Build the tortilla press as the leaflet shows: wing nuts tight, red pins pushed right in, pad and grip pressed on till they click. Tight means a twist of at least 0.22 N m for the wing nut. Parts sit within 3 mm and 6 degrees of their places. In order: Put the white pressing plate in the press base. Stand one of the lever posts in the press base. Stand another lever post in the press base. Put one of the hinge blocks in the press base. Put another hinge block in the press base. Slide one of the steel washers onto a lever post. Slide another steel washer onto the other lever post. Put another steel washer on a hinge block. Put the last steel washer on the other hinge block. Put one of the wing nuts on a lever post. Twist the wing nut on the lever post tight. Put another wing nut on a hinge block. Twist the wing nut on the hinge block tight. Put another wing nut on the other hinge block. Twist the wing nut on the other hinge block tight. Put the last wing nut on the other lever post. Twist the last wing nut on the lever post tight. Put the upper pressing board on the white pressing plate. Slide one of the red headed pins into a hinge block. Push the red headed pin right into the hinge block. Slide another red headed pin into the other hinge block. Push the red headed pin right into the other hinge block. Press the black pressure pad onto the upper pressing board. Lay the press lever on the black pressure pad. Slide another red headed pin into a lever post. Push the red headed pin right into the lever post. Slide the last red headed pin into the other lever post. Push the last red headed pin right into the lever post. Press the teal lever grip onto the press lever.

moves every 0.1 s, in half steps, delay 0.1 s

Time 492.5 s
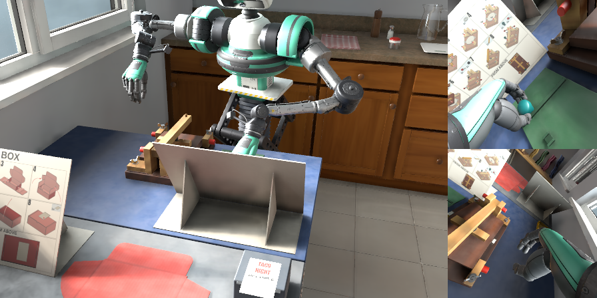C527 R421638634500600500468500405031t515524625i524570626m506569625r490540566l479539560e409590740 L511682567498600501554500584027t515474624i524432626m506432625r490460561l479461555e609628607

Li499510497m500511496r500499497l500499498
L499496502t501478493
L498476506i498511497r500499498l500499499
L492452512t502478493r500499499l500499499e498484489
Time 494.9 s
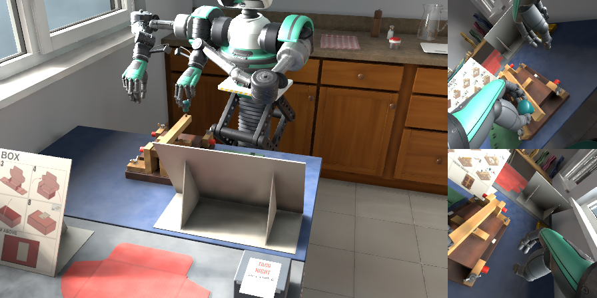C527 R421638634500600500468500405031t515524625i524570626m506569625r490540566l479539560e409590740 L463647643500600501554499584027t515474624i524433625m506432625r490457556l478458551e535617604

hold
hold
hold
hold
L500502500501500503500
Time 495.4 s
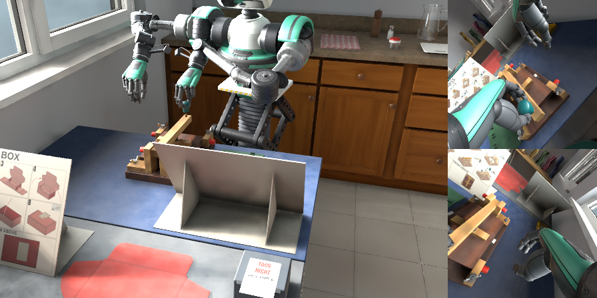C527 R421638634500600500468500405031t515524625i524570626m506569625r490540566l479539560e409590740 L463647643500600501554499584027t515474624i524433625m506432625r490457556l478458551e535617604

L501504498503500503500e507492492
L501504496503500503500e508484488
L501504496504500501500e508484490
L501506498502500501500e505486493
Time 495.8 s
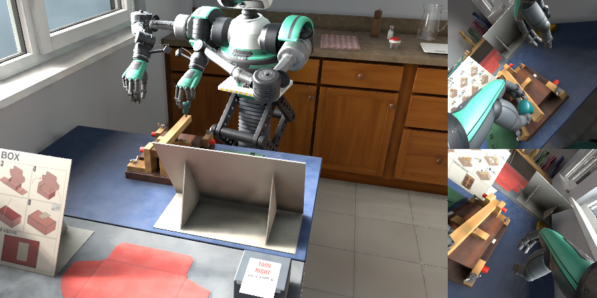C527 R421638634500600500468500405031t515524625i524570626m506569625r490540566l479539560e409590740 L463648643498600504554498584027t515474624i524433625m506432625r490457556l478458551e537615602

L500508500e502486494
L499510502e499486496
L500508500e499486496
L500508500e500486494
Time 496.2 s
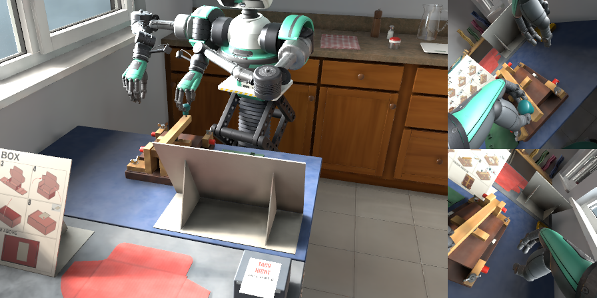C527 R421638634500600500468500405031t515524625i524570626m506569625r490540566l479539560e409590740 L463650643498600504554498584027t515474624i524433625m506432625r490457556l478458551e537612601

L500508500e499486496
L500508500e499486496
L500508500e501486496
L502510501e501494498
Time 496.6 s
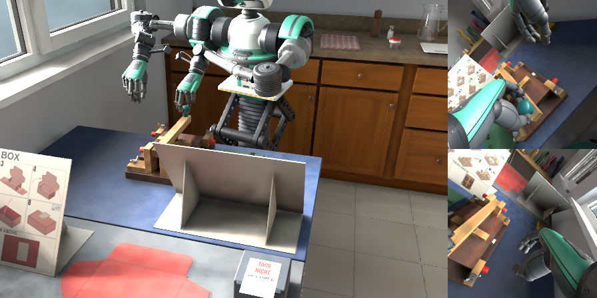C527 R421638634500600500468500405031t515524625i524570626m506569625r490540566l479539560e409590740 L463652643499600504554498584027t515474624i524433625m506432625r490457556l478458551e537609600

L500508500
L500506500
hold
hold
